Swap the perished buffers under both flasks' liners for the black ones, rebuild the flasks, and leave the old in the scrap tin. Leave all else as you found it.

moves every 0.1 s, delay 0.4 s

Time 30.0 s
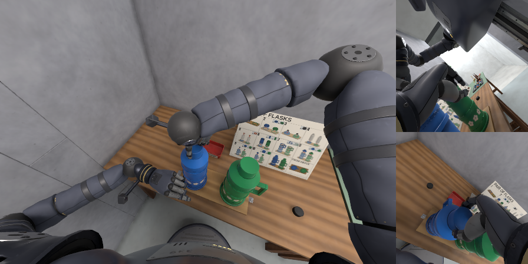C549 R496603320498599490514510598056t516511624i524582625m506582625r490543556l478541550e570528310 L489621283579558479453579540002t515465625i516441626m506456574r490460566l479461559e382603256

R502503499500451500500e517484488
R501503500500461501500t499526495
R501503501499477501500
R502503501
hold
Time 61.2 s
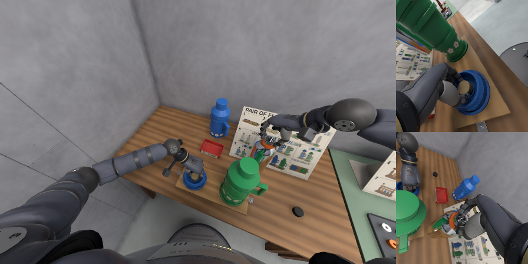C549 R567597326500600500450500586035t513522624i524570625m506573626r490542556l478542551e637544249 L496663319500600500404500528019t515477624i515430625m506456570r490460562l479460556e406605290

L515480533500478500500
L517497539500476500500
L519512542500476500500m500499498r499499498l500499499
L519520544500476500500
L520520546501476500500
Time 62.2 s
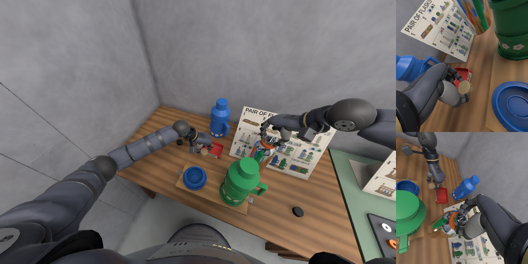C549 R567597326500600500450500586035t513522624i524570625m506573626r490542556l478542551e637544249 L510650350500600499407500464020t515477624i515431625m506455563r490458556l478458551e420604300

hold
L499500500
hold
L500502499
L501507499
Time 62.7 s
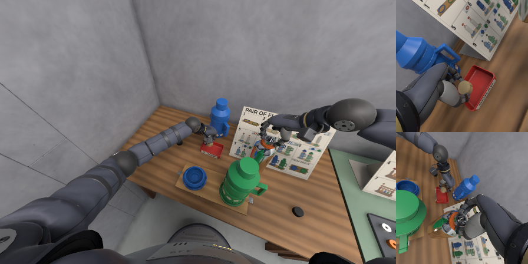C549 R567597326500600500450500586035t513522624i524570625m506573626r490542556l478542551e636543249 L517655367500600499420500440020t515477624i515431625m506455562r490457556l478458551e434603304

L502513500500499500500
L502519500
L501523500500500500500
L500522500
L500517499
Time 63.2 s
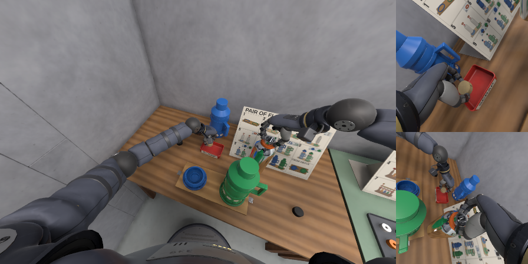C549 R567597326500600500450500586035t513522624i524570625m506573626r490542556l478542551e636543249 L517656367500600500420500440020t515477624i515431625m506455562r490457556l478458551e435604304

L500510499
L500505500
L499502500
hold
hold
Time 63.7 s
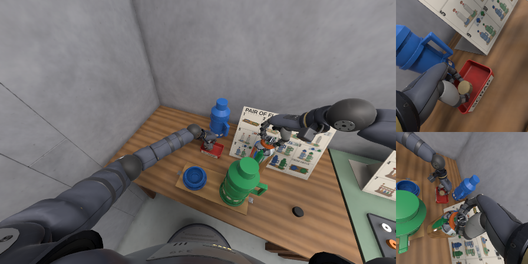C549 R567597326500600500450500586035t513522624i524570625m506573626r490542556l478542551e636543249 L518667367500600500421500439020t515477624i515431625m506455562r490457556l478458551e439607302

L500500500
hold
Lt501489498i501511498
Lt500496499i500504499
Lt500501500i500499500
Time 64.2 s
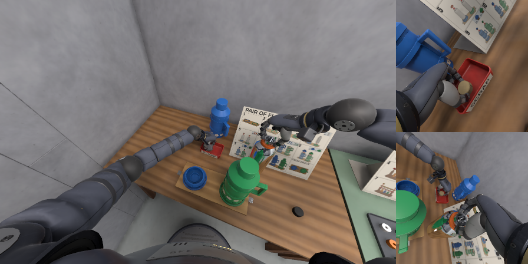C549 R567597326500600500450500586035t513522624i524570625m506573626r490542556l478542551e636543249 L518669367500600500421500439020t515477624i515431625m506455562r490457556l478458551e439607301

Lt500502500i500498500
L500498499t500503500i500497500
L500492499t500504500i500496500
L498485500t500507500i500492500m500501505r500502504l501502502
L491477504t500505500m500501506l500502505
